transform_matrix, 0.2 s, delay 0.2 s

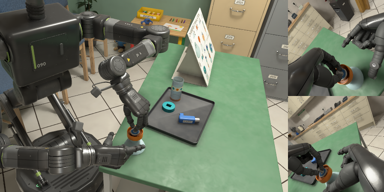R 567 7 102, -33 88 -34, 94 35 0, 72, tips 15 -12 123, 15 105 124, 6 44 75, -10 40 67, -22 39 60. L 540 71 107, 1 5 -100, -98 -19 -2, 3, tips 15 -36 124, 24 -54 125, 6 -53 126, -10 -42 56, -22 -42 51. Base. Camera 986 -378 729, -54 58 -61, 70 71 6
right matrix: -0.120 0.935 -0.333 0.567 0.319 0.355 0.879 0.007 0.940 0.000 -0.341 0.102; gripper: 0.072; thumb: 0.015 -0.012 0.123; index: 0.015 0.105 0.124; middle: 0.006 0.044 0.075; ring: -0.010 0.040 0.067; little: -0.022 0.039 0.060
left matrix: 0.187 -0.982 0.006 0.540 -0.981 -0.187 0.050 0.071 -0.048 -0.015 -0.999 0.107; gripper: 0.003; thumb: 0.015 -0.036 0.124; index: 0.024 -0.054 0.125; middle: 0.006 -0.053 0.126; ring: -0.010 -0.042 0.056; little: -0.022 -0.042 0.051
base: 0.000 0.000 0.000

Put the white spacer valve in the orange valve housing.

right matrix: -0.120 0.935 -0.334 0.567 0.320 0.355 0.879 0.007 0.940 -0.001 -0.342 0.102; index: 0.015 0.106 0.124; middle: 0.006 0.044 0.074; ring: -0.010 0.041 0.066; little: -0.021 0.039 0.060
left matrix: 0.187 -0.982 0.005 0.540 -0.981 -0.186 0.053 0.071 -0.051 -0.014 -0.999 0.095; gripper: 0.000; thumb: 0.015 -0.044 0.121; index: 0.023 -0.049 0.123; middle: 0.006 -0.049 0.123; ring: -0.011 -0.042 0.056
